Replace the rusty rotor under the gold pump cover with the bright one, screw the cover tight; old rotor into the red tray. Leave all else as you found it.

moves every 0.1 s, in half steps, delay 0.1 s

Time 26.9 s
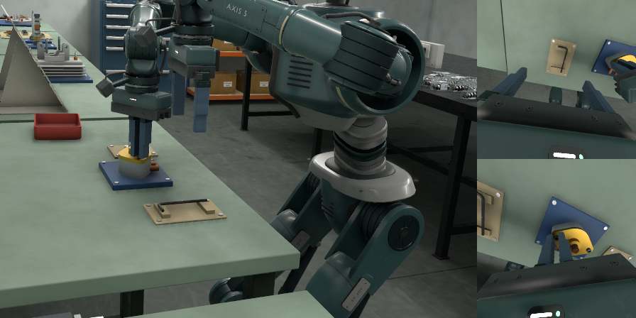C517 R460589547499600500421500562019e457523620 L486561506500600500463500593110e546524465

R500500500500604500500
R500500500500610500500
R500500500500610500500e505480498
R500498500500612500500
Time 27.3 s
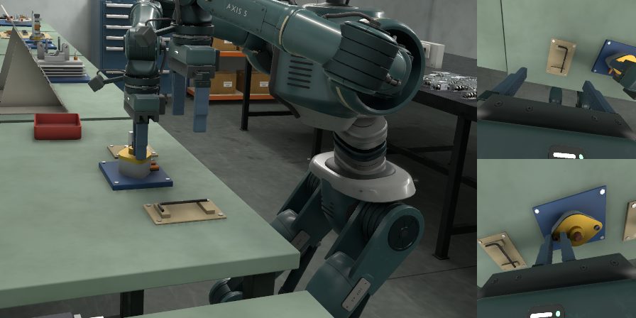C517 R460590547500600501486499599016e458521619 L486561506500600500463500593110e546523465

R501498498500610500500
R500500500498610499500
R500500500499612502500
R500500500500612500500
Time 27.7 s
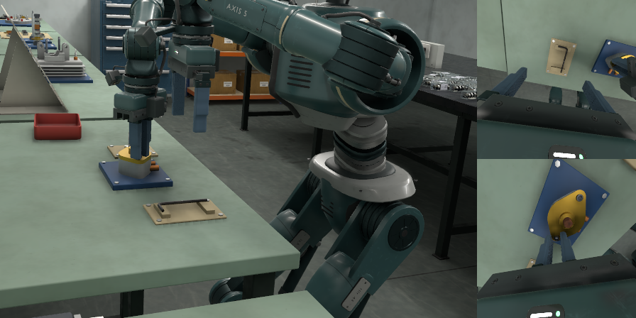C517 R460589546500600500556500583016e458519619 L486561506500600500463500593110e546523465

R501500498500610500500
R500500500500610500500e508478496
R500500500500612500500
R500500500500610500500
